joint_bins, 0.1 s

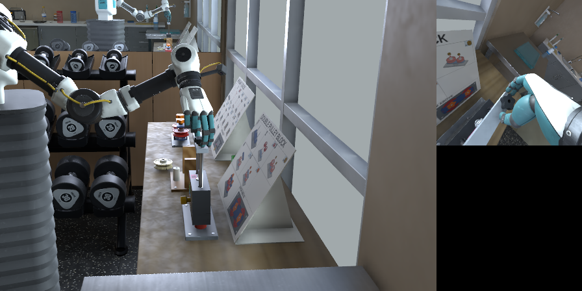R joints 45 26 69 -18 -105 67, 512 -540 271, 0 0 -100, -2 -100 0, 49, tips 15 15 124, 23 79 125, 6 79 125, -10 40 66, -22 39 60. Torso joints 447. Base. Camera 59 -1771 661, 36 88 -30, 93 -37 2

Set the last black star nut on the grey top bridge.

129 128 129 128 126 127 128 128 128 128 128 128 128 128 128 128 128 128 128 128 128 128 128 128 128 128
